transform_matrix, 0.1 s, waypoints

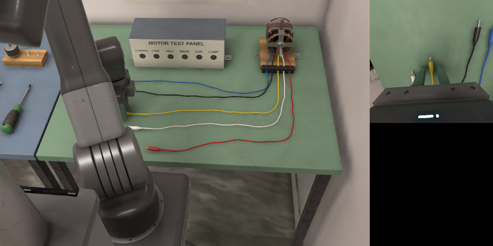R 411 100 819, 0 0 -100, 100 5 0, 29. Camera -326 -226 1699, 62 12 -77, 12 -99 -6
matrix: -0.050 0.999 -0.001 0.411 0.999 0.050 -0.003 0.100 -0.003 -0.002 -1.000 0.819; gripper: 0.029

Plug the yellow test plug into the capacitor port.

matrix: -0.050 0.999 0.000 0.412 0.999 0.050 -0.003 0.100 -0.003 0.000 -1.000 0.813
